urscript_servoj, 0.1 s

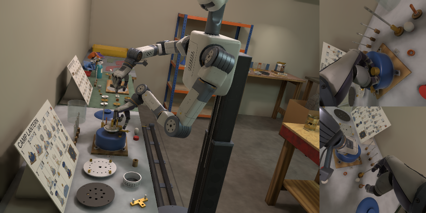R joints 49 72 -65 126 66 -49 10, 443 -216 1063, 0 0 -100, 71 70 0, 27, tips 15 18 124, 15 77 126, 6 44 74, -10 40 66, -22 39 60. L joints 19 -1 -62 95 -25 -97 43, 433 -40 916, 4 36 -93, -99 12 1, 18, tips 16 -24 124, 15 -69 126, 7 -44 72, -10 -40 65, -22 -39 58. Torso joints 862. Base. Camera 513 1325 1538, -19 -92 -33, -98 14 15
servoj([0.8558, 1.2505, -1.1297, 2.2021, 1.1498, -0.8585, 0.1781]) # right
rq_move(182) # right
set_thumb([0.015, 0.018, 0.124]) # right
set_index([0.015, 0.077, 0.126]) # right
set_middle([0.006, 0.044, 0.074]) # right
set_ring([-0.010, 0.040, 0.066]) # right
set_little([-0.022, 0.039, 0.060]) # right
servoj([0.3266, -0.0231, -1.0885, 1.6525, -0.4402, -1.6922, 0.7512]) # left
rq_move(208) # left
set_thumb([0.016, -0.024, 0.124]) # left
set_index([0.015, -0.069, 0.126]) # left
set_middle([0.007, -0.044, 0.072]) # left
set_ring([-0.010, -0.040, 0.065]) # left
set_little([-0.022, -0.039, 0.058]) # left
set_torso([0.862])
set_base([0.000, 0.000, 0.0000])

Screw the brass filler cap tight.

servoj([0.8558, 1.2501, -1.1296, 2.2025, 1.1490, -0.8591, 0.1792]) # right
set_index([0.015, 0.077, 0.125]) # right
set_little([-0.021, 0.039, 0.060]) # right
servoj([0.3262, -0.0226, -1.0884, 1.6531, -0.4395, -1.6914, 0.7505]) # left
rq_move(231) # left
set_thumb([0.015, -0.029, 0.124]) # left
set_index([0.015, -0.063, 0.126]) # left
set_middle([0.006, -0.044, 0.074]) # left
set_little([-0.021, -0.040, 0.059]) # left
set_base([0.000, 0.000, 0.0003])
